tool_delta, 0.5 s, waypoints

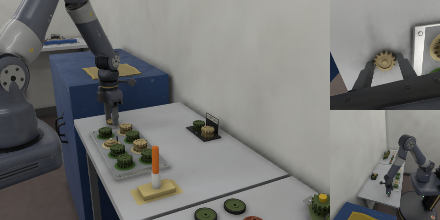R -203 459 1107, 0 100 -1, 56 0 -83, 49. Base. Camera 1275, 0 36 93, 100 1 0

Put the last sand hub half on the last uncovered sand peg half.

R500502498500500500483 B500500500
